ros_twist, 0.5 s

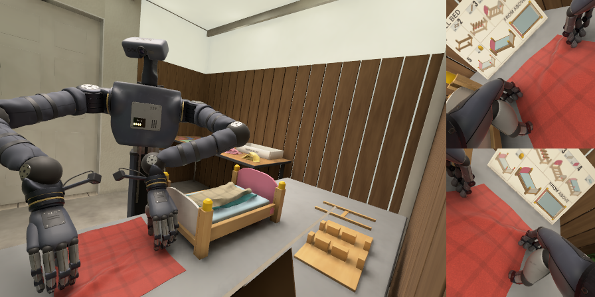R 612 -120 19, 2 1 -100, 84 54 2, 59, tips 15 10 124, 21 83 125, 4 83 125, -13 84 122, -28 86 109. L 520 66 19, 2 1 -100, -95 -30 -2, 58, tips 15 -10 124, 21 -83 125, 4 -83 125, -13 -83 122, -28 -85 109. Base. Camera 1072 52 390, -94 31 -16, 29 95 13

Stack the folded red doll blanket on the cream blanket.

right_twist: {linear: {x: 0.001, y: 0.000, z: -0.014}, angular: {x: 0.00, y: 0.00, z: 0.00}}
right_gripper: {position: 0.058}
right_thumb: {thumb_x: 0.000, thumb_y: 0.000, thumb_z: 0.000}
right_index: {index_x: 0.000, index_y: 0.000, index_z: 0.000}
right_middle: {middle_x: 0.000, middle_y: 0.000, middle_z: 0.000}
right_ring: {ring_x: 0.000, ring_y: 0.000, ring_z: 0.000}
right_little: {little_x: 0.000, little_y: 0.000, little_z: 0.000}
left_twist: {linear: {x: -0.001, y: 0.000, z: -0.012}, angular: {x: 0.00, y: 0.00, z: 0.02}}
left_gripper: {position: 0.058}
left_thumb: {thumb_x: 0.000, thumb_y: 0.000, thumb_z: 0.000}
left_index: {index_x: 0.000, index_y: 0.000, index_z: 0.000}
left_middle: {middle_x: 0.000, middle_y: 0.000, middle_z: 0.000}
left_ring: {ring_x: 0.000, ring_y: 0.000, ring_z: 0.000}
left_little: {little_x: 0.000, little_y: 0.000, little_z: 0.000}
cmd_vel: {linear: {x: 0.000, y: 0.000}, angular: {z: 0.000}}
